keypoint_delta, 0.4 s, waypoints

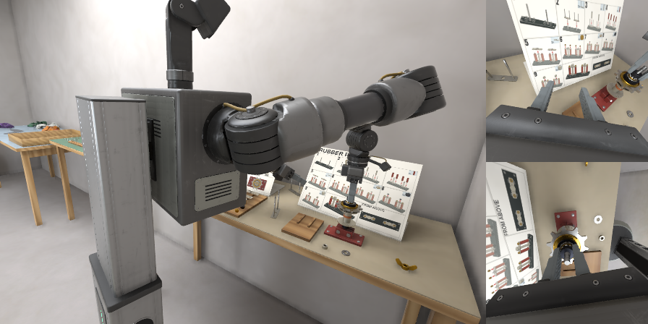R 400 330 779, 1 100 0, -46 0 -89, 22. L 255 327 944, 85 49 18, 21 0 -98, 50. Base. Camera 488, 1 27 96, 100 -5 0

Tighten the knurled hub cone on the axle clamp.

R497500500513500468486501533 L499500500500499500500499500 B500500500
